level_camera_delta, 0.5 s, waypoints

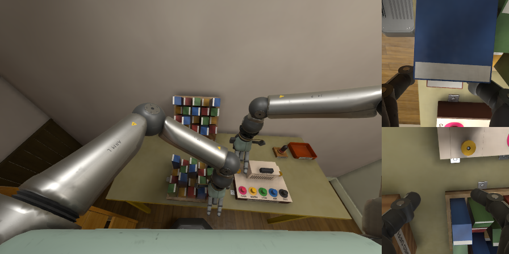R 237 597 335, -1 100 0, -6 0 -100, 60, tips 0 -39 145, 23 103 129, 0 38 146, -23 102 129. L 109 694 170, -1 100 1, 7 -1 100, 36, tips 0 27 145, 23 -87 141, 0 -26 146, -23 -88 140. Base. Camera 767, 0 75 66, 100 0 0

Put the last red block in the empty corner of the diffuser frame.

R500500500500500500501t500500500i500500500m500500500r500501500 L500493500500500500522t500513500i500491493m500488500r500492494 B500500500
